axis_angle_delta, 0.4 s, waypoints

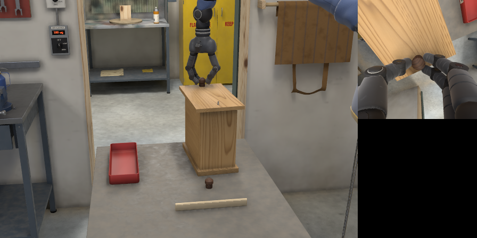R 718 -330 305, -1 2 -100, 96 -28 -1, 22, tips 0 -24 177, 15 22 179, -15 20 178. Base. Camera 668 1509 797, 8 -94 -34, -100 -8 -1

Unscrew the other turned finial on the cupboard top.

position: 0.1 -0.1 0.1; rotation: 0.01 -0.02 1.00 25.8; gripper: 0.5; thumb: 0.0 0.8 -0.2; index: 0.0 -0.8 -0.2; middle: 0.0 -0.6 -0.2
base: 0.0 0.0 0.0
